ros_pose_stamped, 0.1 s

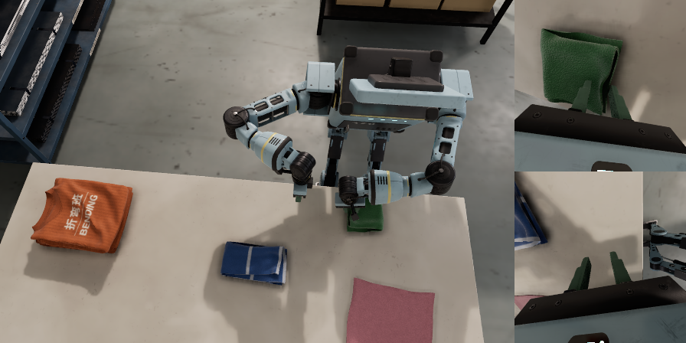R 419 -292 960, 9 0 -100, -100 1 -9, 36. L 426 -72 867, 0 23 -97, -1 -97 -23, 33. Base. Camera 1071 -351 2418, -45 -7 -89, -10 99 -3
right_pose: {position: {x: 0.4186, y: -0.2923, z: 0.9598}, orientation: {x: -0.704, y: 0.709, z: -0.033, w: 0.033}}
right_gripper: {position: 0.0358}
left_pose: {position: {x: 0.4262, y: -0.0721, z: 0.8670}, orientation: {x: -0.993, y: 0.003, z: 0.002, w: 0.114}}
left_gripper: {position: 0.0331}
base: {forward: 0.0000, left: 0.0000, turn_left: 0.000}

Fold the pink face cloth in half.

right_pose: {position: {x: 0.4188, y: -0.2923, z: 0.9597}, orientation: {x: -0.704, y: 0.709, z: -0.033, w: 0.033}}
left_pose: {position: {x: 0.4327, y: -0.0785, z: 0.8974}, orientation: {x: -0.996, y: 0.005, z: 0.001, w: 0.087}}
base: {forward: 0.0000, left: -0.0001, turn_left: 0.000}
